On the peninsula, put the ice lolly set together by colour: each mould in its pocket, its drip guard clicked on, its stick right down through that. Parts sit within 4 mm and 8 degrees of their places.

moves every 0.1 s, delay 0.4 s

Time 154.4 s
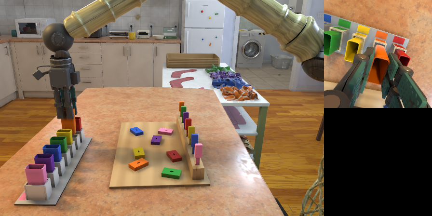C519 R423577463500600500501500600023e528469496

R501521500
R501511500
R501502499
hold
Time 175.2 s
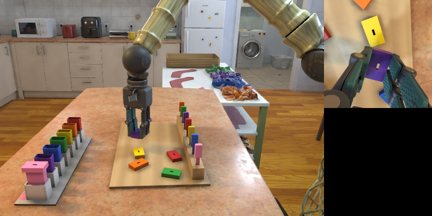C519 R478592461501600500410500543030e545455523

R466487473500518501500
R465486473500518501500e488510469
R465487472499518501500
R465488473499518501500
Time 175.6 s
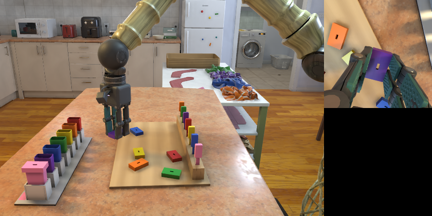C519 R462586449500600500425500566030e539456508

R466487473500518501500
R466486473500518501500
R466487473500518501500
R465487473500517501500
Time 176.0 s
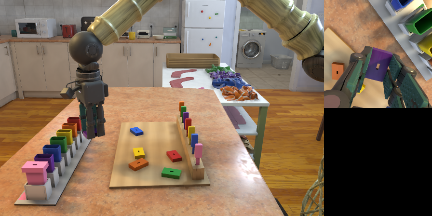C519 R447580436500600500446500584030e534460493

R465489473500517501500
R467496473500517501500
R471505476500516501500
R481515485499510501500
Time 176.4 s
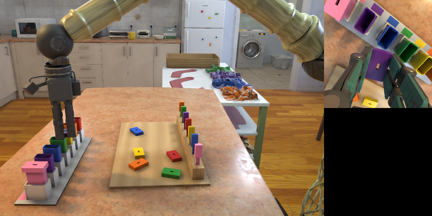C519 R432574424500600500472500596030e529468476

R492520494499504501500
R499513500
R501503500500500500500
hold
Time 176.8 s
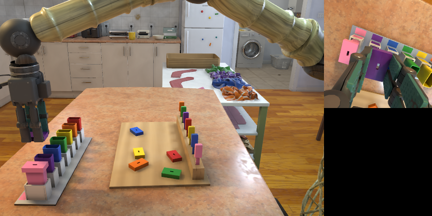C519 R417573413500600500498500600030e523483460

hold
hold
hold
R501499501
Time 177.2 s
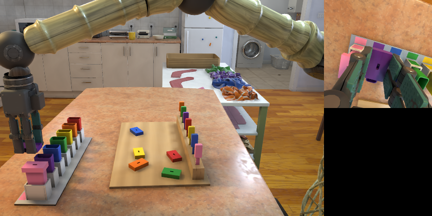C519 R415578411500600499501501600030e522488458

hold
hold
R501499500
hold
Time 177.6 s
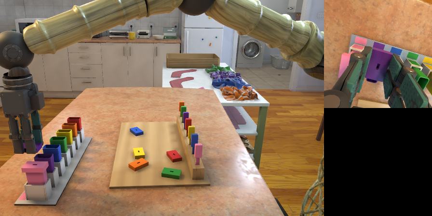C519 R415579411500600499501501600030e522488458

hold
R505501501497500498500
R510503502494500496500
R513504503492501495500e497496525
R514504503491501495500e496497527
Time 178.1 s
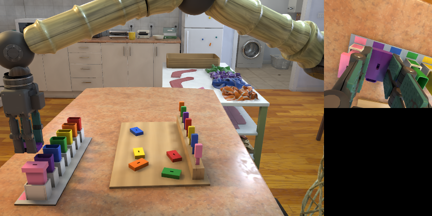C519 R415578412500600499501501600030e522488458

R512502502491500495500
R509502501494500496500
R505503501497500498500
R502504499499500499500
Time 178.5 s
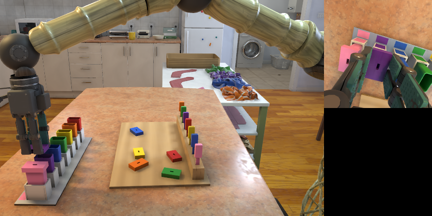C519 R419580413506599490502510600030e521487464

R503503497
R504501496
R504499497
R503499498
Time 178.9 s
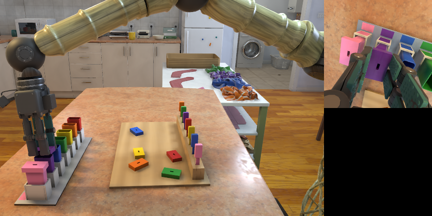C519 R422582413510598483503517598030e520486471

R502501498504500502500
R502503498507500504500
R502502498508500506500
R502501499508500506500
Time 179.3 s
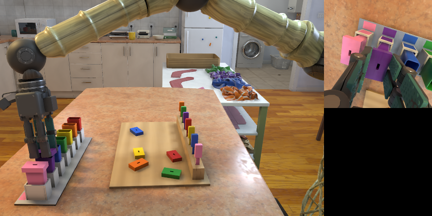C519 R423582412511598483503517598030e520486471

R501501500507500504500
R499503501506500503500
R499507501504500502500
R501508500
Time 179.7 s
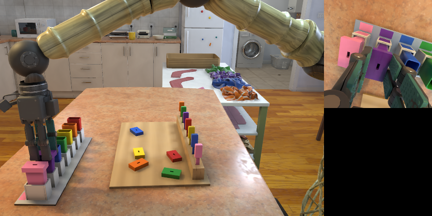C519 R424584411504600492502508600030e522483467

R502508500
hold
hold
R501504500
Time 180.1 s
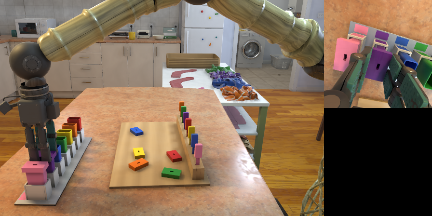C519 R423585412500600499502501600030e524481461

R501501500500500499510
R501500500500500500508
hold
R501498500
R501497500
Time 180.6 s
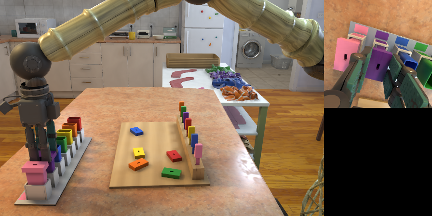C519 R423585411499600499502501600030e524481461

R501490500
R501484500
R501488499
R500496499
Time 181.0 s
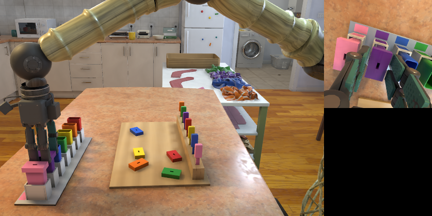C519 R423585412499600499502501600038e524481461

hold
R500501500
R501500500500500499475
hold
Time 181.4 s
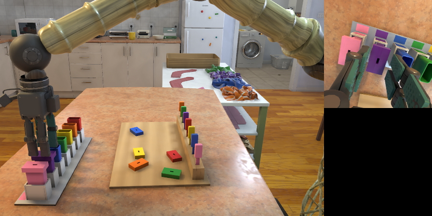C519 R424580412499600499502501600038e525479461

hold
hold
R501500500
R501507500
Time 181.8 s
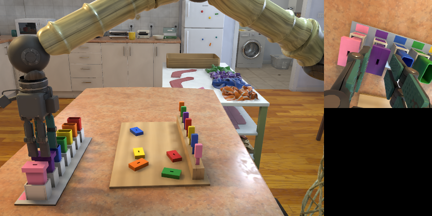C519 R423581412500600499502501600026e525480461

R501515500
R500522499
R500530500
R500533500
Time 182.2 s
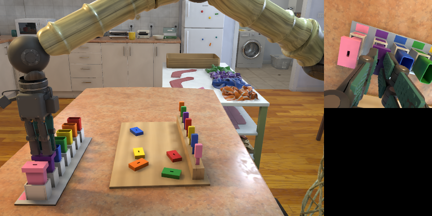C519 R423581412500600499502501600013e525480461

hold
hold
R500514501
R500497501500501499500
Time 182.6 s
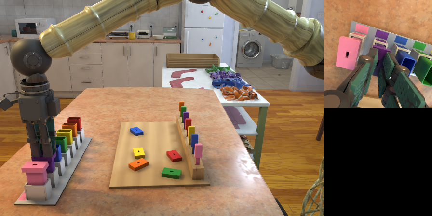C519 R424582412499600499502501600013e524482460

R502483503
R507473508500503500530e507481512
R517477521500508501500
R524492535500512501500
R527505542500514500500
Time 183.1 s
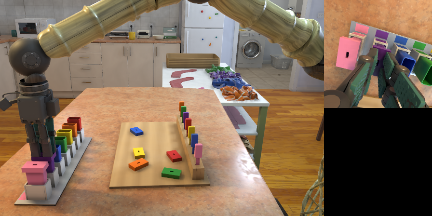C519 R423582411500600500502500600013e525480460

R528511543500515499500
R528512542500515499500
R529511541500515499500
R529511541500515499500e513481521
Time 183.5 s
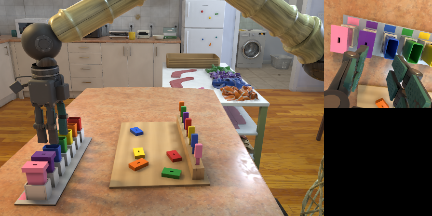C519 R430575421499600500513501599043e530468469

R529512542501515500500e513483520
R528513542501515500500
R528512541500515499500
R529512541500514499500
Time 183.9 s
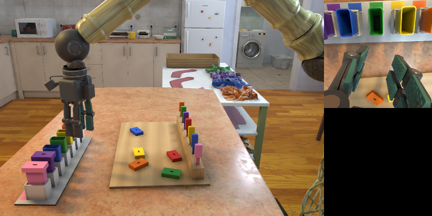C519 R442580439500600499535501594043e536457479

R529512542501514499500
R528512541501515500500
R528512540501515500500e510491514
R528512540501514499500
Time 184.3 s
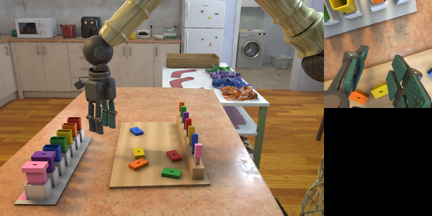C519 R452585456499600499554501584043e542450488

R526511538500513499500
R521509530500511500500
R515506521501508500500
R508503511
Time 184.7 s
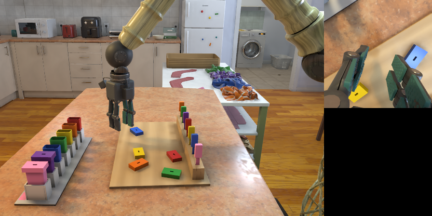C519 R466591477500600499573501568043e547445494

hold
hold
R501499499500501500500
R501499499
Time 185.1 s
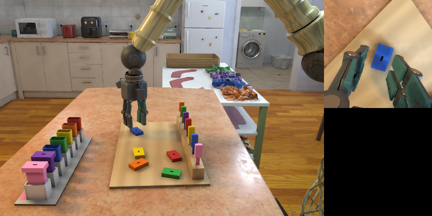C519 R475596491500600499584501555043e550443499

R501500500500500500500
R500508500
R499515499
R499518499
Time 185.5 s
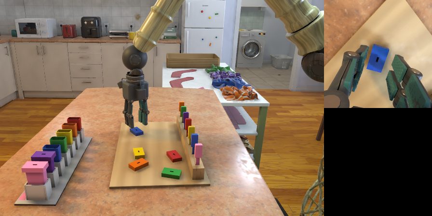C519 R476596492500600500584500554043e550443499

R500515499
R501508500499500500500
hold
hold
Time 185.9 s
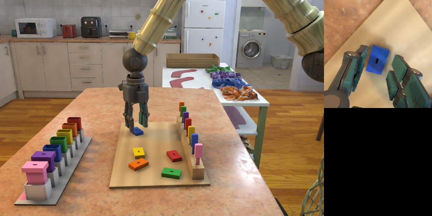C519 R476599491500600500584500554043e547445499

R501499499500500500460
R501499499500500500460
R501499499500500500460
hold
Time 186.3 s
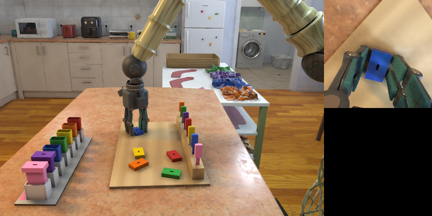C519 R475604492500600499584500554043e545448499

hold
hold
hold
hold
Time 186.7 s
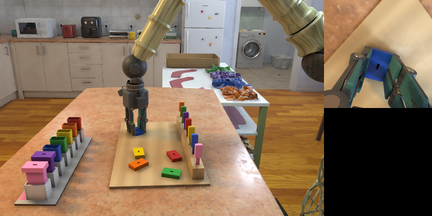C519 R475604491500600499584500554030e545448499

R500499500
hold
R500499499
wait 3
R499486499
R497472496500498500500e514486501
R491463489501495500500e515485500
R484461481501492500500e512488497
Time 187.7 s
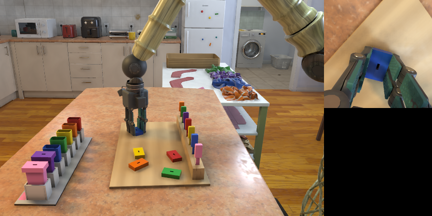C519 R475604491500600499584500554030e545448499

R475469472500488500500
R468480466500485500500
R465488462500484500500
R465492461500484500500
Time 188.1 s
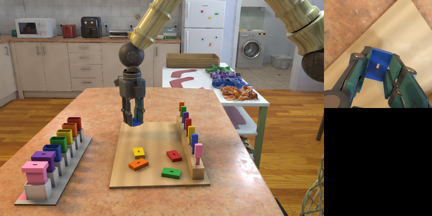C519 R472591488500600499581500558030e550443500

R465492461499484501500
R465492461499483501500e481520491
R465493462500483501500e480522489
R465494462500484501500
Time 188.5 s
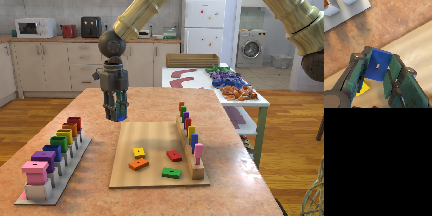C519 R458582472501600500566500575030e548444495

R465493461499484501500
R466492461499483501500
R466492461500483501500
R465493461500483501500
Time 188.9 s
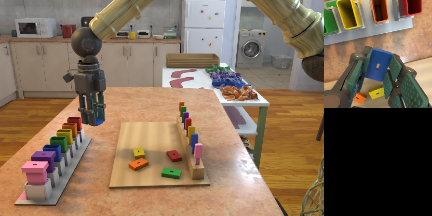C519 R443579456501600500545500589030e539454489

R465494461500484501500
R468497465499485501500
R478505475499489501500
R489513486500494501500
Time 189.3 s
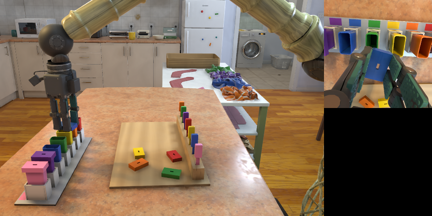C519 R427576438501600500521500598030e530465479

R496510495
hold
R502499500
hold
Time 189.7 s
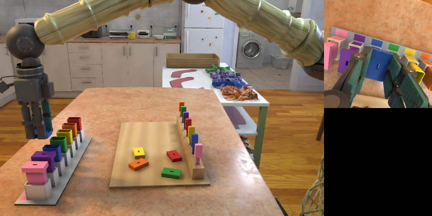C519 R416577425501600500502500600030e523481469

R501500500499500500500
R504501500497500498500
R509502502494500496500
R512503503492500494500
